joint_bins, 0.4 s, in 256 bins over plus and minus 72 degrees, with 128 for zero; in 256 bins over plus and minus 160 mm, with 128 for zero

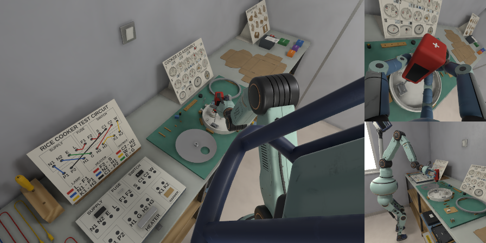R joints 44 30 122 0 -44 95, 434 -459 213, 63 -67 -39, -72 -69 1, 36, tips 0 -37 148, 14 15 143, -13 15 142. Torso joints 283. Base. Camera 106 337 967, 39 -54 -74, -79 -62 4

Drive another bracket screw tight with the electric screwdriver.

127 130 127 129 127 127 37 128 128 128 128 128 128 128 128 128 128 128 128 128
